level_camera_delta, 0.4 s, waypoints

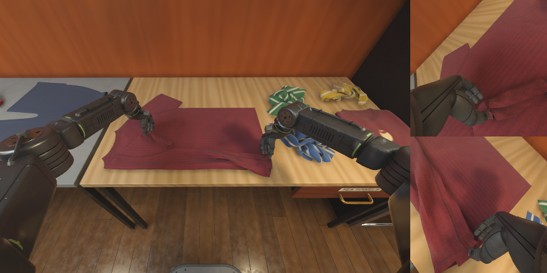R 247 563 399, 1 85 -52, -21 51 83, 25, tips 12 21 104, 18 58 105, 4 58 105, -11 59 102, -23 60 92. L -252 559 520, 0 96 -29, -19 -29 -94, 24, tips 12 -21 105, 18 -57 105, 3 -58 105, -10 -58 102, -24 -60 92. Base. Head 0 49. Camera 1380, 0 75 66, 100 0 0

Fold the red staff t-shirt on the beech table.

R508404515550501500505t501497500i500502500m500502500r500503500l500503500 L481409480527491501506t500504500i500496500m500496500r500496500l500496500
